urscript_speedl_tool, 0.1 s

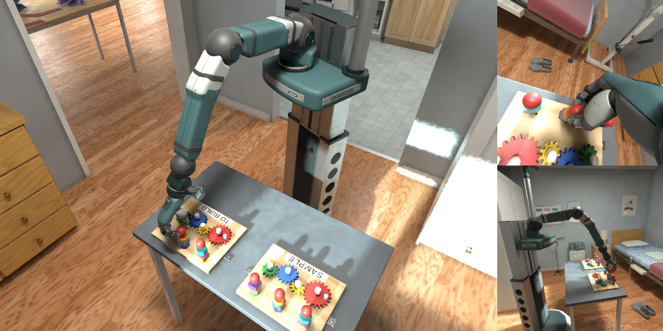R -239 914 698, 25 97 3, -80 22 -55, 23, tips 15 25 125, 21 61 126, 4 64 126. Base. Camera 1020, -1 67 74, 100 2 0

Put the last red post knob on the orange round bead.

speedl(in_tool([-0.006, 0.007, 0.002, 0.53, 0.75, 1.70]), a=5)
rq_move(234)
set_thumb([0.000, 0.000, 0.000])
set_index([0.000, 0.000, 0.000])
set_middle([0.000, 0.000, 0.000])
set_base([0.000, 0.000, 0.00])
